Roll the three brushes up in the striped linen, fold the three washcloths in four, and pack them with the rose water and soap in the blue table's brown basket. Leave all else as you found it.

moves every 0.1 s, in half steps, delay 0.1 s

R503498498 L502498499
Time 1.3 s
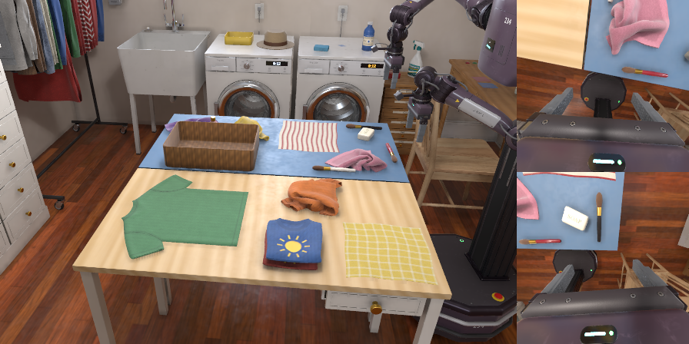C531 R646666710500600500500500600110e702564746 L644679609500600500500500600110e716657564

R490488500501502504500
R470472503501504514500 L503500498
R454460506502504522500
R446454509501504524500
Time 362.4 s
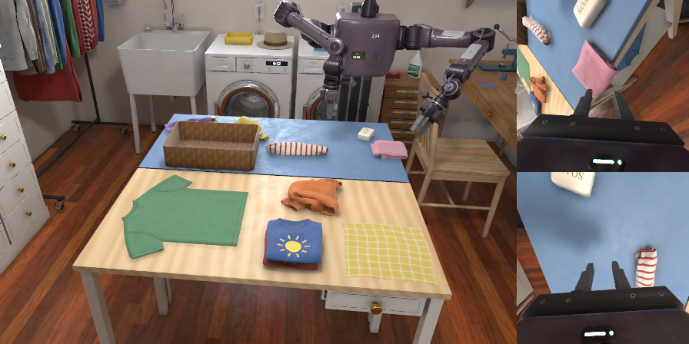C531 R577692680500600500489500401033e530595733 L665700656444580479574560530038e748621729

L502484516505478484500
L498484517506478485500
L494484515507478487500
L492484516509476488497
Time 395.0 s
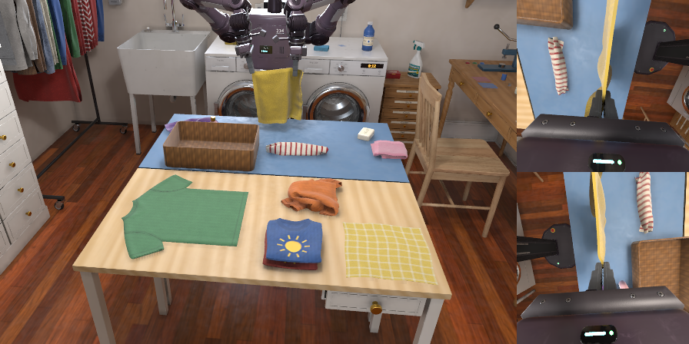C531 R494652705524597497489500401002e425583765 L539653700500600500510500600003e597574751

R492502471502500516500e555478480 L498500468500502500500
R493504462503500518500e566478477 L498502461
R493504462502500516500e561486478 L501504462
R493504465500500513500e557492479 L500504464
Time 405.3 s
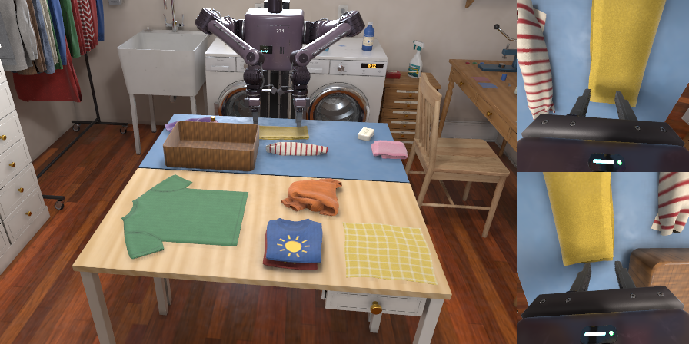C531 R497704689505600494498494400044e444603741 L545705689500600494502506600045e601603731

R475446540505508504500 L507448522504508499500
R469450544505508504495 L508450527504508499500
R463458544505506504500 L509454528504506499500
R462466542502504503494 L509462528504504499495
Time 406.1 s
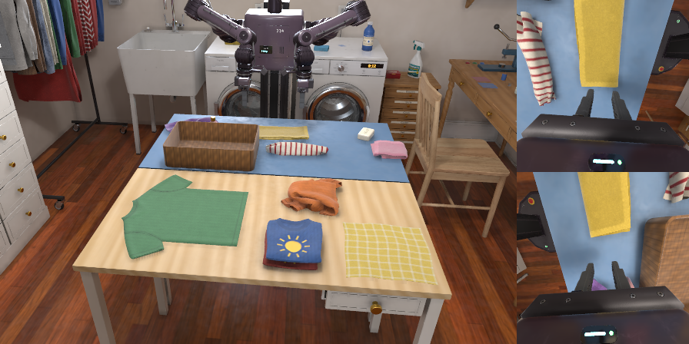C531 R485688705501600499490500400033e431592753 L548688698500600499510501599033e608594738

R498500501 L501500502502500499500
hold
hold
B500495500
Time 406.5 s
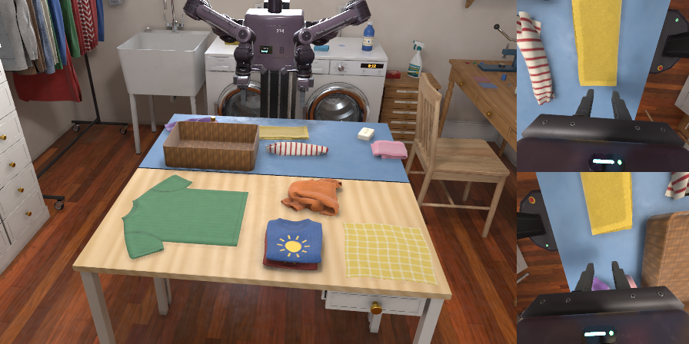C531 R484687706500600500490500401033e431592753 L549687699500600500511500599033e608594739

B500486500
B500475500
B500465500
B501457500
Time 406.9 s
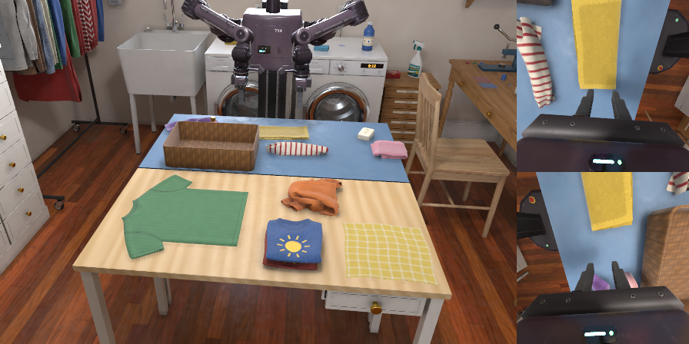C531 R480687707499600500490500400033e425592754 L544687700500600500511500599033e603594739

B501450501
B500444501
B500440501
B501437500
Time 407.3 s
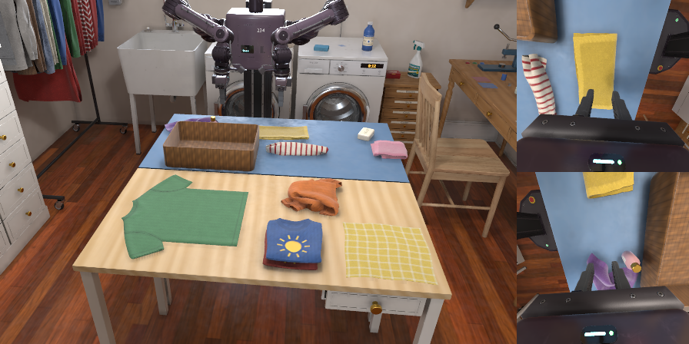C531 R457687709500600500490500400033e404592756 L522687702500600500511500599033e581594741

B501436500
B500436500
B500438501
B501441501
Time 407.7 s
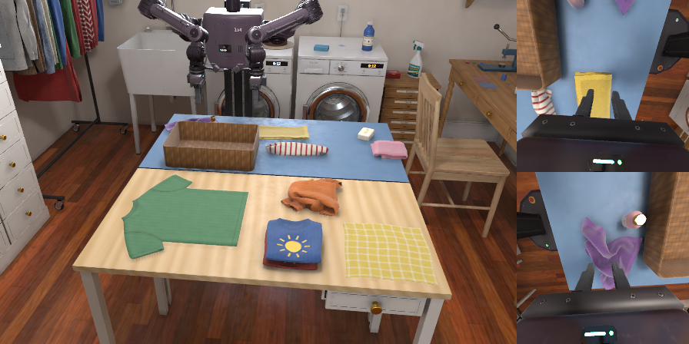C531 R433687711500600500490500400033e376592758 L498687705500600500511500599033e554594744

B501447500
B500453500
B500461500
B500470501
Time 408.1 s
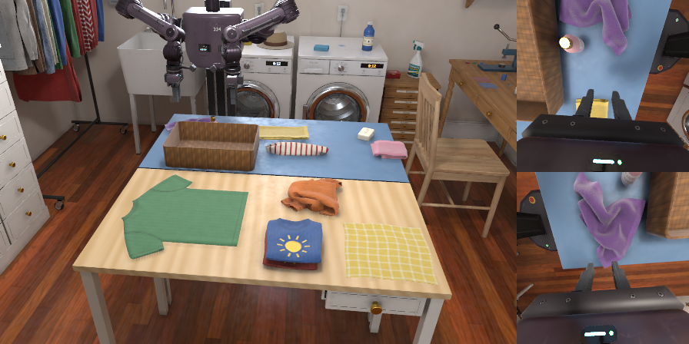C531 R405687714500600500490500400033e352592761 L470687707501600500510500599033e530594747

B500479500
B500489500
hold
hold
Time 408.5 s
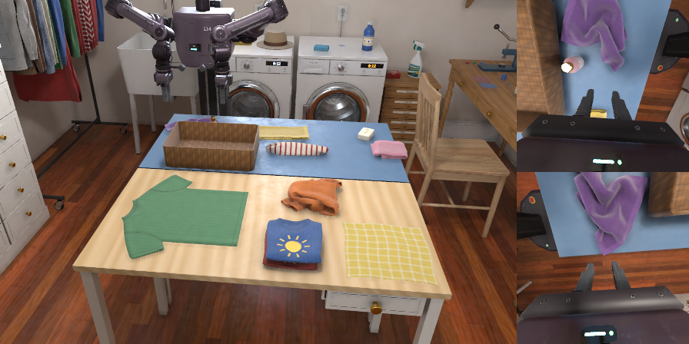C531 R395687715500600500490500400033e342592762 L460687708501600500510500599033e520594748

R504502502500510500500 B500500500
R498508501500520500500
R494512502500526500500
R497514502500526500500
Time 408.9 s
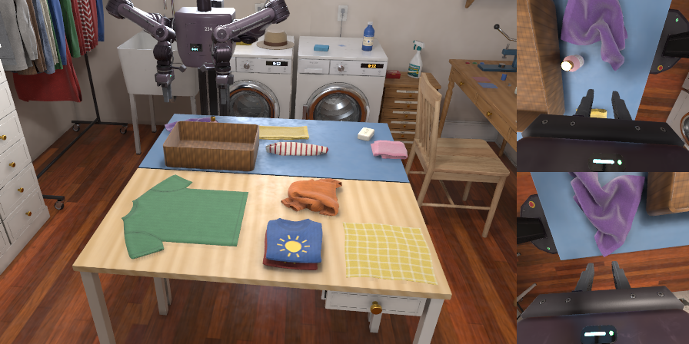C531 R397687715500600500485500401033e342593761 L461687708500600500510500599033e520594748

R501516502500528500500
R503518500500530500500
R502520499500532500500
R500524500500534500500
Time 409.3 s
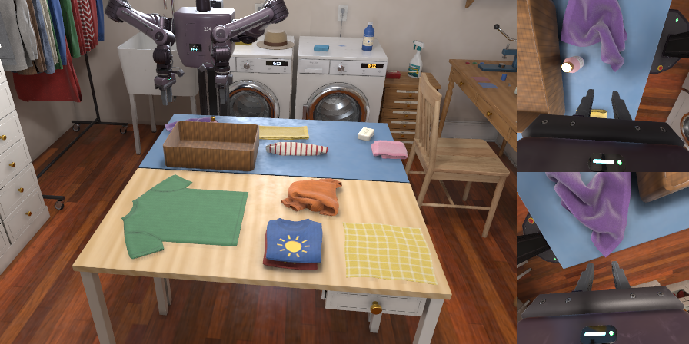C531 R396691714500600500462500407033e341596759 L460687708500600500510500599033e520594748

R498528501500534500500
R500532503500536500500e503522488
R501532502498536501500e506518488
R501532502498534501500
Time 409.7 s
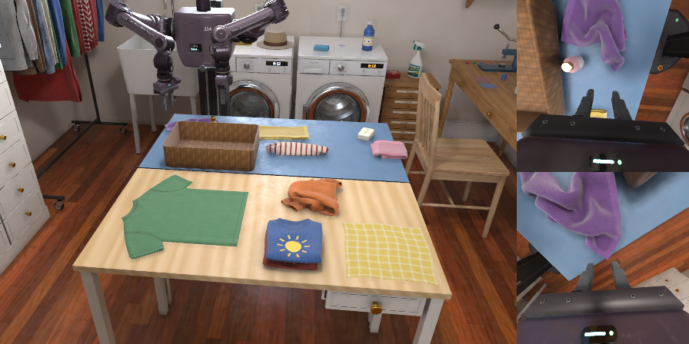C531 R396697714500600501442500418033e341601757 L460687708500600500510500599033e520594748

R501532502500532500500
R500532500500530500500
R498532501500528500500
R500534503499526498500
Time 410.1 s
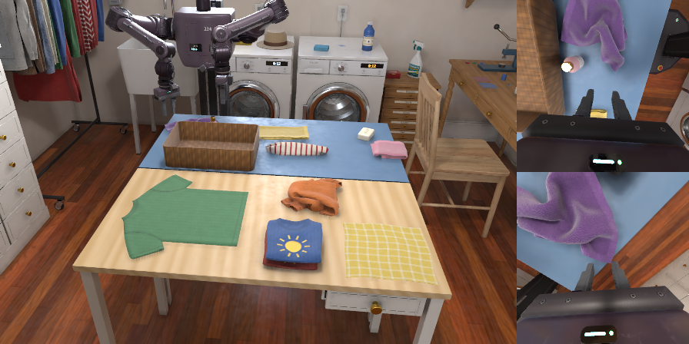C531 R396704714499600501423500436033e342606755 L461687708500600500510500599033e520594748

R501532502499526498500
R500530500500522500500
R501518502500512500500
hold
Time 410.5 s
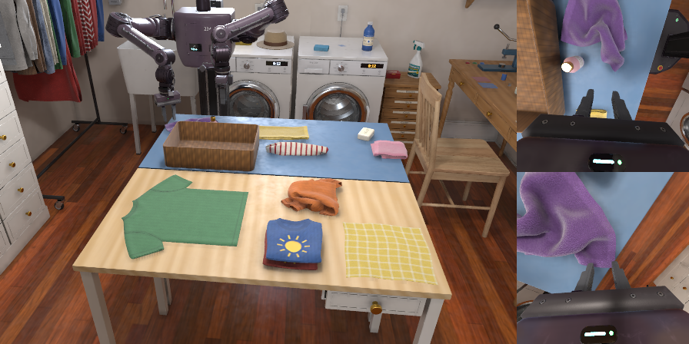C531 R396713714500600501411500454033e342612753 L460687708500600500510500599033e520594748

R500498503
R500498503500500500500
R498500501
R498510501
R497520502
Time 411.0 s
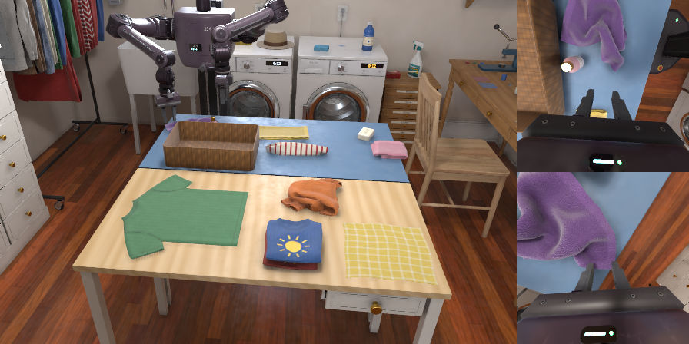C531 R396713714500600501410500456033e342612753 L460687708500600500510500599033e520594748

R496526501e508510494
R496524501497502500500
R498512501
R498502501500500500497
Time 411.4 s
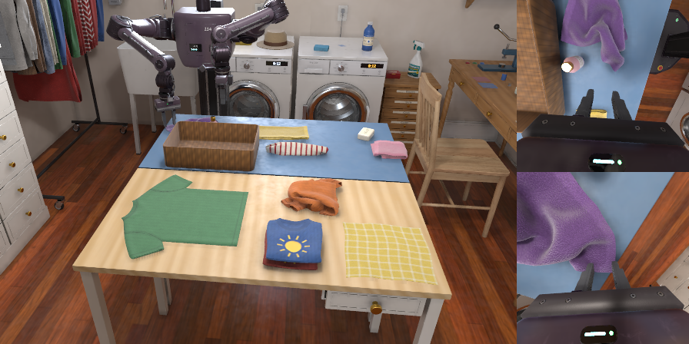C531 R396719713500600500410500456033e342614752 L460687708500600500510500599033e520594748

R500498503500500500508
R500500503
hold
hold
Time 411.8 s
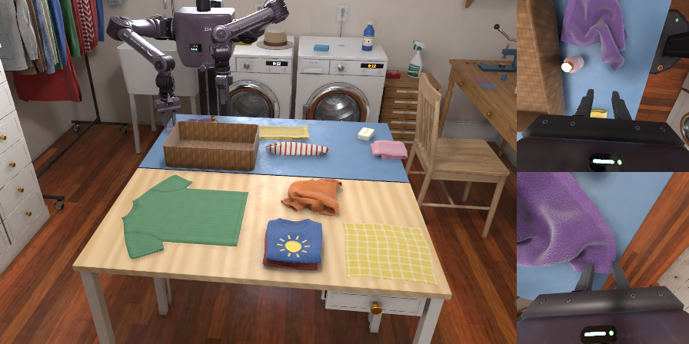C531 R395719714500600500410500457033e342615752 L460687708500600500510500599033e520594748

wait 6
R500502503
hold
hold
R500502503500500500495
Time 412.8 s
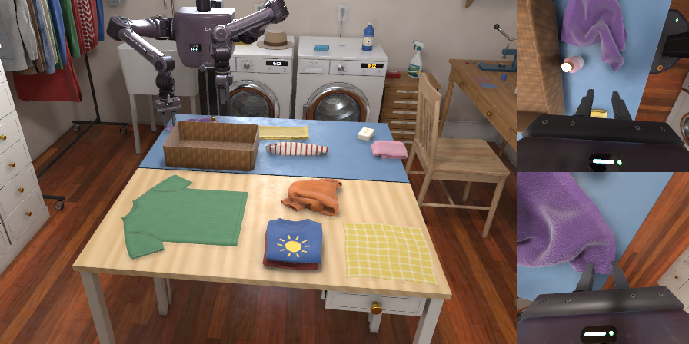C531 R395719714500600500410500457031e342615752 L460687708500600500510500599033e520594748

hold
hold
R500504503
hold
R498502501
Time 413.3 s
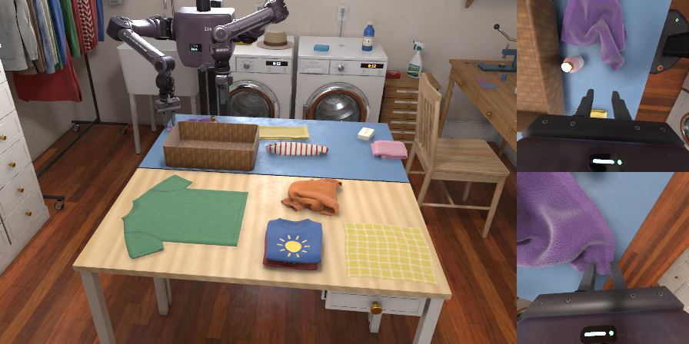C531 R396720714500600500410500457026e342615752 L461687708500600500510500599033e520594748

R498502501500500500495
hold
hold
R500504503
R500504503500500500495
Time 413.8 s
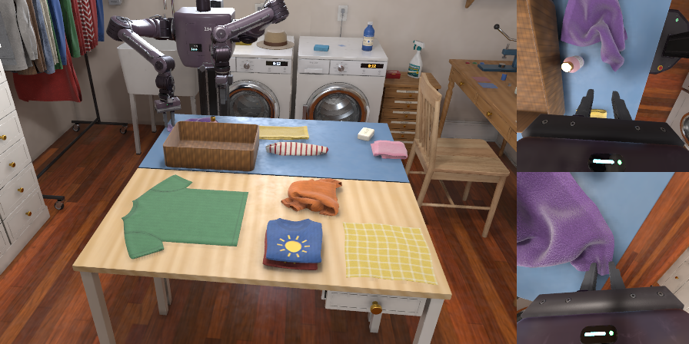C531 R395720714500600500410500457021e342615752 L461687708500600500510500599033e520594748

hold
R498502501
hold
R498504501500500500495
hold
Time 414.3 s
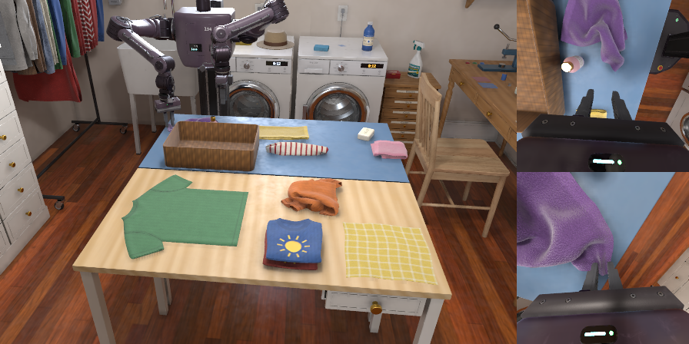C531 R396720714500600500410500457012e342615752 L461687708500600500510500599033e520594748

hold
hold
R498502501500500500497
hold
R498504501
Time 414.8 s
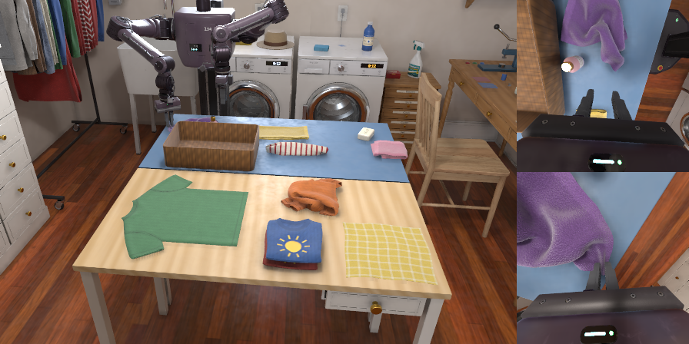C531 R396720714501600500410501456008e342615752 L461687708500600500510500599033e520594748

hold
R498502501498500501497
hold
R498504501
hold
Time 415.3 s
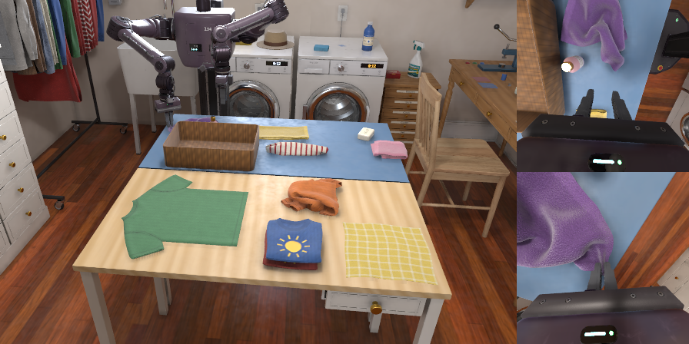C531 R396720713500600500410500456005e342615752 L461687708500600500510500599033e520594748

R497504502500500500497
hold
hold
R498502501500500500505
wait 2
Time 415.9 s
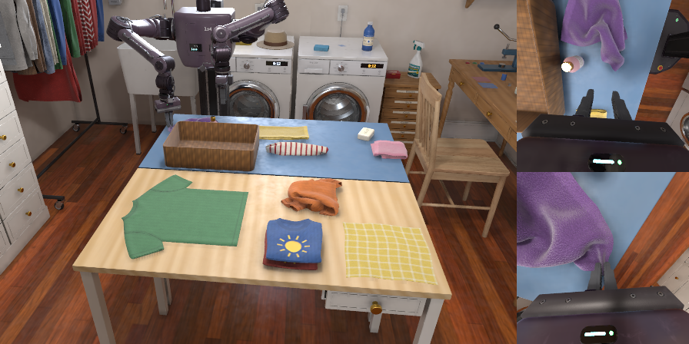C531 R396720713500600500410500456004e342615752 L461687708500600500510500599033e520594748

hold
hold
hold
R496492505 L487498500500508500500
R495482509 L475500497500516500500
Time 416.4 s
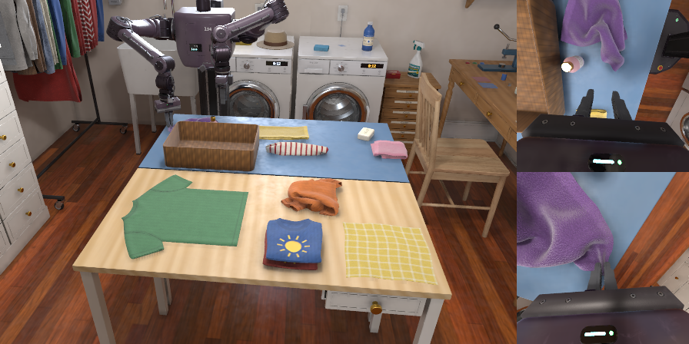C531 R396719714500600500410500456004e342615752 L460687708500600500511500599033e520594748

R494476512 L468500494500518500500
R494474515501500502500 L468498494500518500500
R490476520500498503500 L471500495500520500500
R488480527500494500500 L472502494500520500500
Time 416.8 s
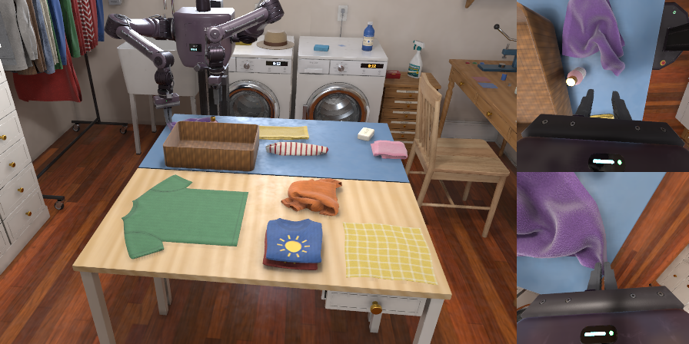C531 R394714716500600500410500456004e340613754 L454687707500600500525500597033e515594745

R485482537500490500500 L471502492500520500500
R482482542500488500500 L471502492500522500500
R483488543500488500500 L473504491498522501500
R485492542500488500500e479490519 L475506491498520501500
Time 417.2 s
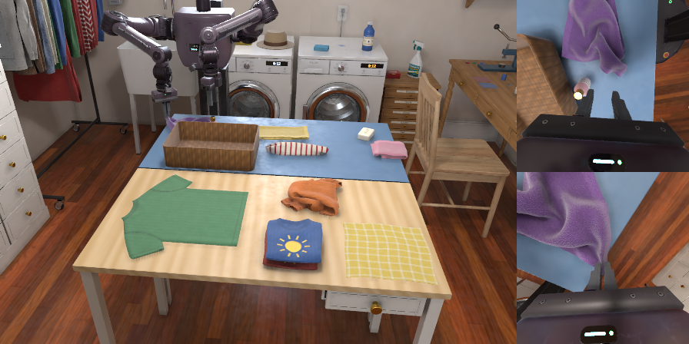C531 R391711723499600500413499451004e334610758 L448687705500600500538499592033e508593743

R486494541500488500500e481492517 L477506493500520500500
R488494540500490500500e482494516 L477506493500518500500
R491496537501492502500 L478506494500516500500
R491498535503492500500 L481506495500516500497
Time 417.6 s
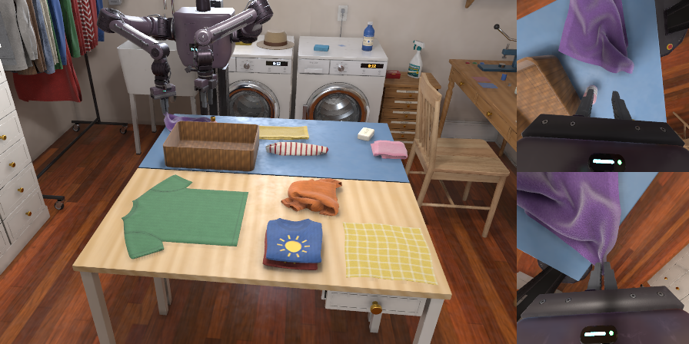C531 R388710732500600499418499443004e329608762 L442689702500600500553500585033e502594741

R492498532500492500500 L484506495500514500500
R492498529500494500500 L486504495498512501500
R496498518500496500500 L493502498498508501500
hold
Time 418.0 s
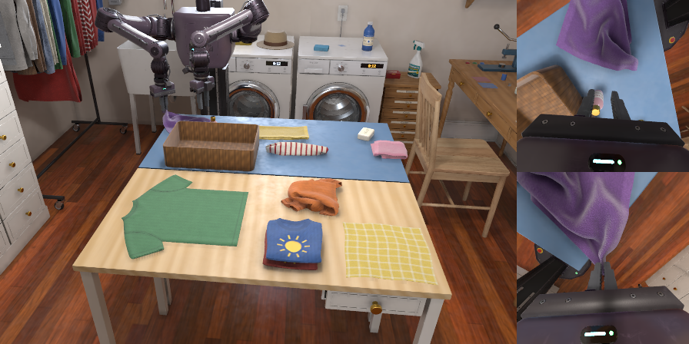C531 R386710739500600500421500439004e326608765 L438690701500600500561500579030e498594740

hold
hold
hold
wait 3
R502500503
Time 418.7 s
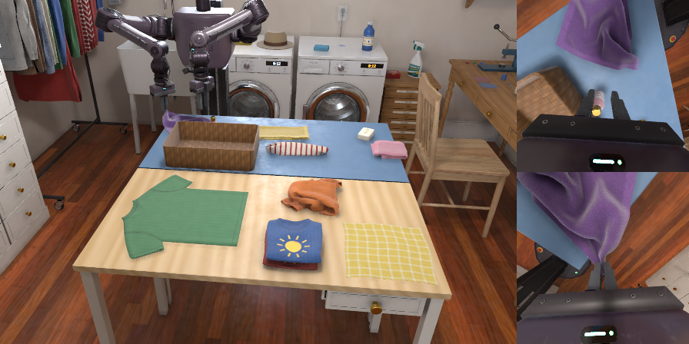C531 R386710739500600500421500439004e326608766 L438690701500600500562500579030e498594740

hold
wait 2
L484502499500506500500
L466504496500514500500e455500494
L456508496502518499500
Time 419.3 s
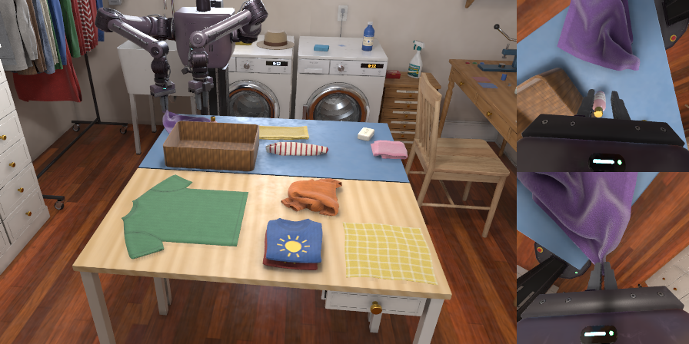C531 R386710739500600500421500439004e326608766 L436691701500600500564500577030e496595740

L454508493500518500500
L454514493500520500500
L451516492500520500500
L450520491500520500500
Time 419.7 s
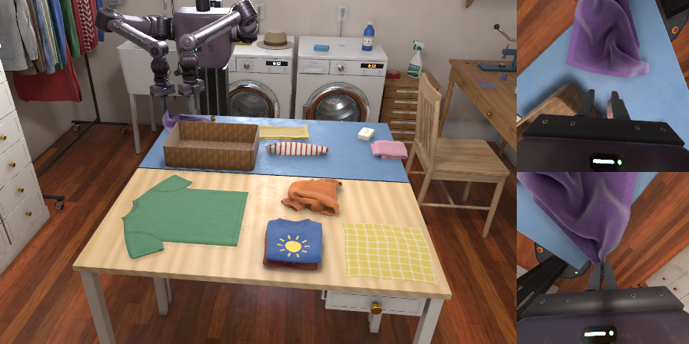C531 R386710739500600500421500439004e326608766 L425694699501600501575499566030e485596739

L447520488498518501500
L445524487498518501500
L443528486500520500500
L449532486500516500500
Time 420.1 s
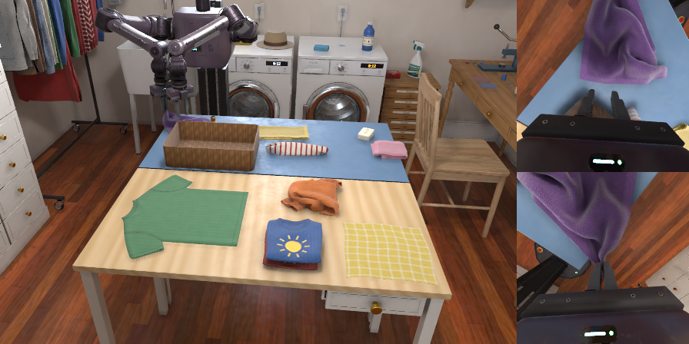C531 R386710739500600500421500439004e326608766 L413699696501600500584499555030e472600738

L457532487498512501500e448554498
L472534494498508501500e469556493
L486536498e476546496
L494536499498502501500e482540496
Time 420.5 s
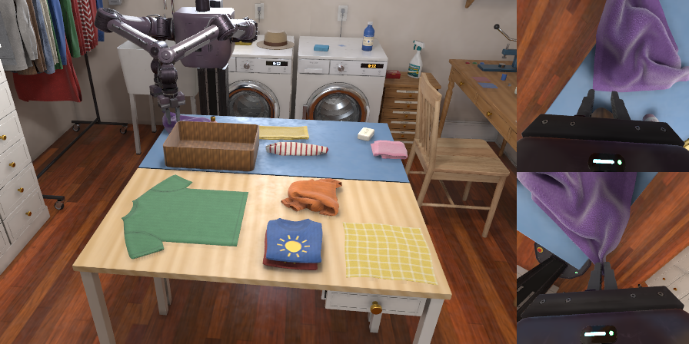C531 R386710739500600500421500439004e326608766 L404707693501600500588499547030e461610738

L500536503e491540495
L502522503500500500500
hold
hold
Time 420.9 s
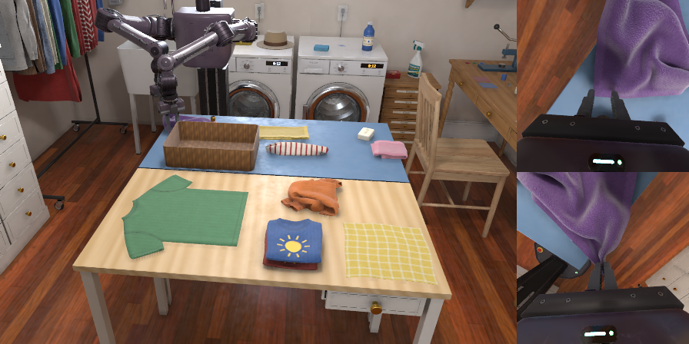C531 R386710739500600500421500439004e326608765 L404713693501600500588499547030e460617737

hold
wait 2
L505498504
hold
hold
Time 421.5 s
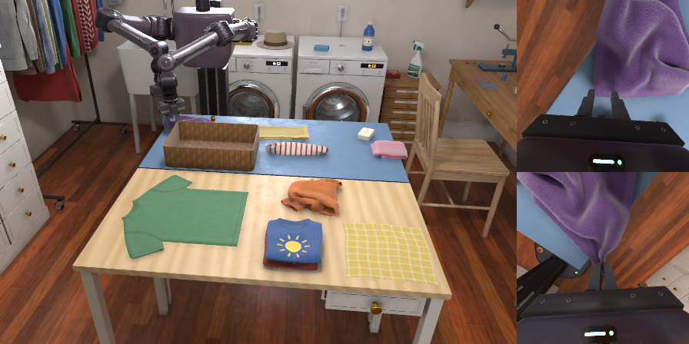C531 R386710739500600500421500439004e326608765 L404713693501600500588499547030e460617737

hold
L502506503
L503512500
L504520499
L507522499498500501500
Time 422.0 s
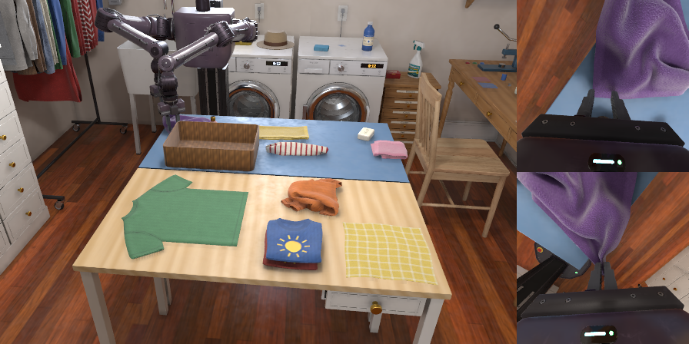C531 R386710739500600500421500439004e326608765 L404714693501600500588499547030e460618737

L506520501
L506514501
L504508502
hold
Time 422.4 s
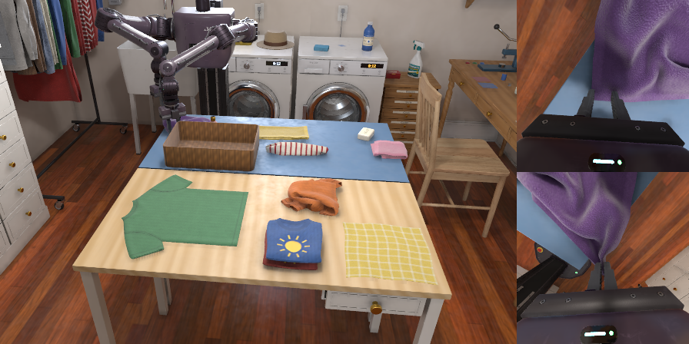C531 R386710739500600500421500439004e326608765 L405719692500600500588500547030e460620736

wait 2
L501500502
L501504502
L502506503501500502500
L502506503
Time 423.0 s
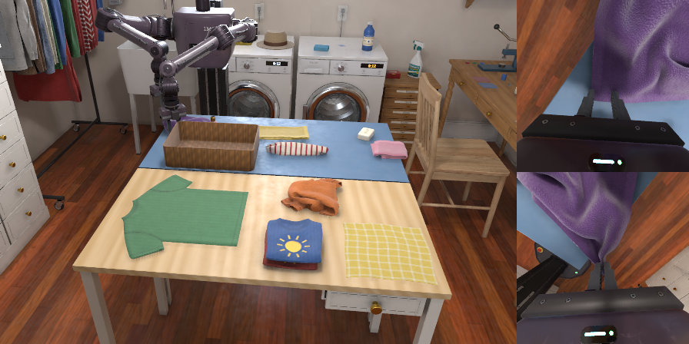C531 R386710739500600500421500439004e326608765 L405720692500600500588500547030e460621736

L502506503500500500495
hold
hold
hold
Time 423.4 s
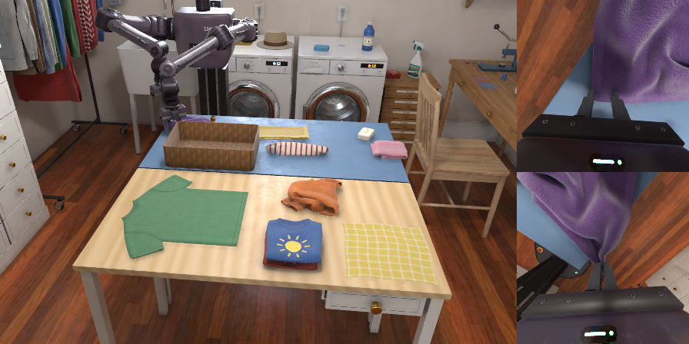C531 R386710739500600500421500439004e326608765 L405720692500600500588500547030e460621736

R503498500
hold
L502506503500500500495
hold
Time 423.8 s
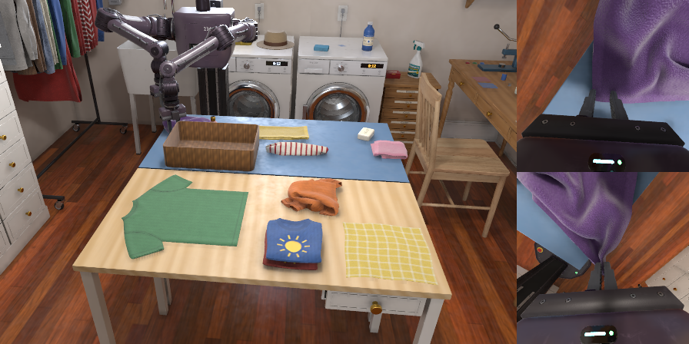C531 R386710739500600500421500439004e326608765 L405720692500600500588500547025e460621736

L502504503
hold
L502506503500500503495
hold
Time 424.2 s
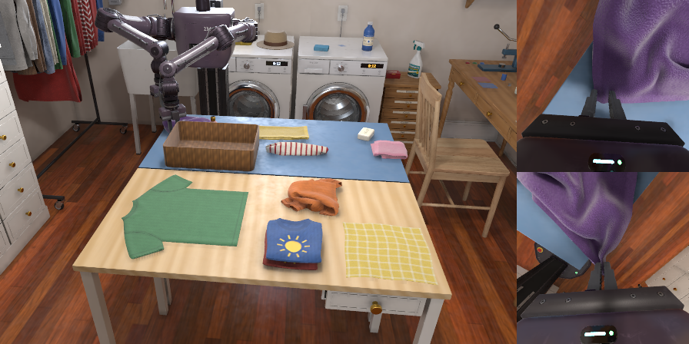C531 R386710739500600500421500439004e326608765 L405720692500600500588500547016e460621736

hold
L502504503
L502504503500500500495
L502506503
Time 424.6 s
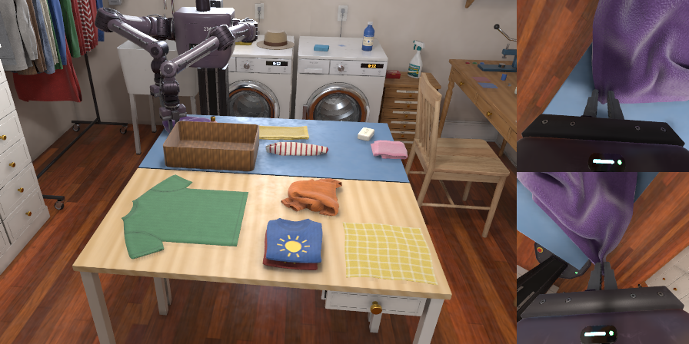C531 R386710739500600500421500439004e326608765 L405720692499600500588501547011e461621736

hold
hold
L502506503500500500497
hold
hold
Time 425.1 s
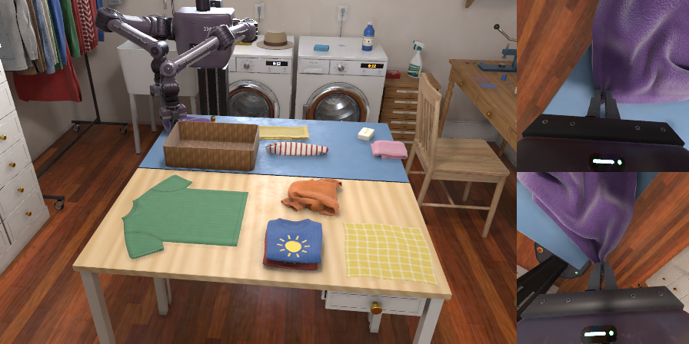C531 R386710739500600500421500439004e326608765 L405720692499600500588501547008e460621736

hold
L502506503500502500497
hold
L502504503500500500500
L502506503
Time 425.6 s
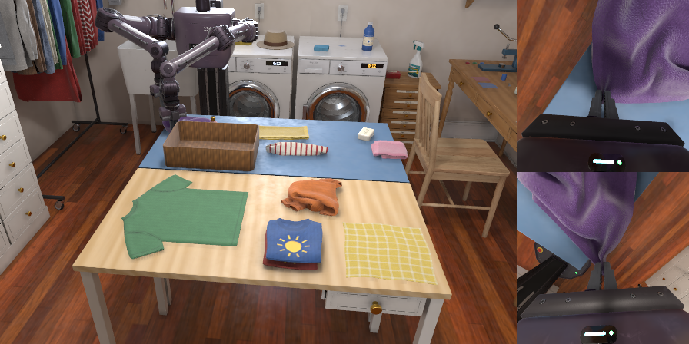C531 R386710739500600500421500439004e326608765 L405720692500600500588500547004e460621736

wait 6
R503488500 L506486508500498500500
R506476501 L507466512500496500500
R506468501 L511452514500494500500
R507466502500498500500 L515448516500492500500
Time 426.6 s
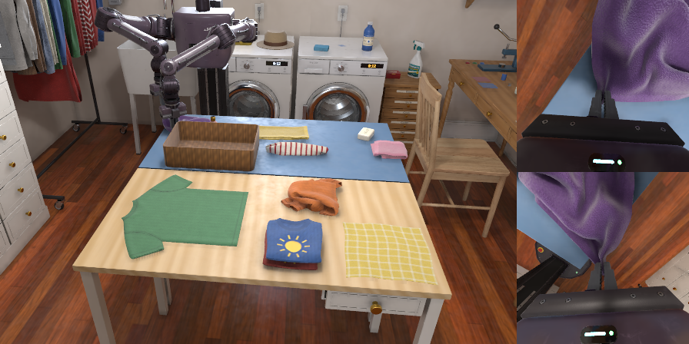C531 R386707738500600500421500439004e326607766 L405717693500600500588500548004e462619736

R507464499500494500500 L516448518500488500500
R507464499500492500500 L520450520500486500500
R508460497500488500500e505476506 L523450520500484500500
R508458497500486500500e508474507 L527450519500482500500
